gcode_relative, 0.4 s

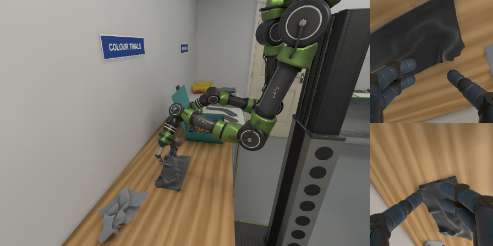R 474 -148 1035, 26 5 -96, -94 24 -24, 22, tips 0 -20 146, 12 19 147, -12 19 146. L 539 123 977, 7 -1 -100, 50 86 2, 41, tips 0 30 146, 12 -29 147, -12 -28 146. Base. Camera 290 879 1494, 19 -90 -38, -98 -20 0

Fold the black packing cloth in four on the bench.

T1 G91 G1 X-17.2 Y1.3 Z-1.3 A-1.7 B3.4 C3.3 S22.1
